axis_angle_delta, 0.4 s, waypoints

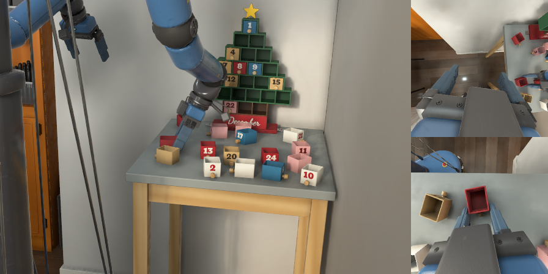R 522 -148 786, -15 40 -91, 93 36 0, 47. L 549 149 1013, 49 -5 -87, -9 -100 0, 94. Base. Camera -852 -652 1259, 91 28 -30, 30 -95 4

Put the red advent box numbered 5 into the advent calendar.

right position: 0.0 0.0 0.2; rotation: -0.22 -0.93 -0.28 0.1; gripper: 3.4
left position: 0.0 0.0 0.0
base: 0.0 0.0 0.0
